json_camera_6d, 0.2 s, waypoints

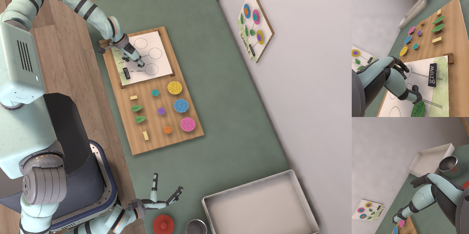R -26 219 1277, 41 -85 33, 81 51 29, 81, tips 13 -10 103, 18 89 104, 3 90 105. L -176 -220 1597, -4 38 93, -90 -42 14, 25, tips 13 -13 90, 13 -65 91, 5 -36 62. Base. Camera 1465, 9 -37 -92
{"right": {"position": [-0.026, 0.219, 1.277], "rotation": [0.413, -0.145, -0.899, 0.811, 0.507, 0.291], "gripper": 0.081, "thumb": [0.013, -0.010, 0.103], "index": [0.018, 0.089, 0.104], "middle": [0.003, 0.090, 0.105]}, "left": {"position": [-0.176, -0.220, 1.597], "rotation": [-0.438, 0.826, -0.354, -0.898, -0.418, 0.137], "gripper": 0.025, "thumb": [0.013, -0.013, 0.090], "index": [0.013, -0.065, 0.091], "middle": [0.005, -0.036, 0.062]}, "base": [0.000, 0.000, 0.000]}

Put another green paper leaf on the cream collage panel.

{"right": {"position": [-0.025, 0.219, 1.277], "rotation": [0.412, -0.144, -0.900, 0.812, 0.507, 0.291], "gripper": 0.081, "thumb": [0.013, -0.010, 0.103], "index": [0.018, 0.089, 0.104], "middle": [0.003, 0.090, 0.105]}, "left": {"position": [-0.173, -0.189, 1.580], "rotation": [-0.561, 0.735, -0.381, -0.824, -0.542, 0.168], "gripper": 0.026, "thumb": [0.014, -0.013, 0.091], "index": [0.013, -0.065, 0.091], "middle": [0.005, -0.036, 0.062]}, "base": [0.000, 0.000, 0.000]}
